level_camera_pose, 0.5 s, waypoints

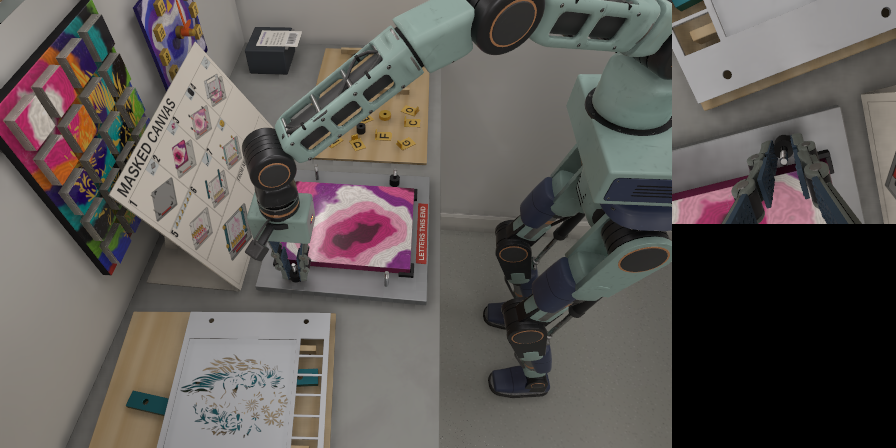R -123 752 491, 0 100 0, -99 0 13, 20. Base. Camera 799, -5 78 62, 100 6 0
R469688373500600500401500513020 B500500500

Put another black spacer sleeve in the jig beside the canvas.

R469688373500600500401500513032
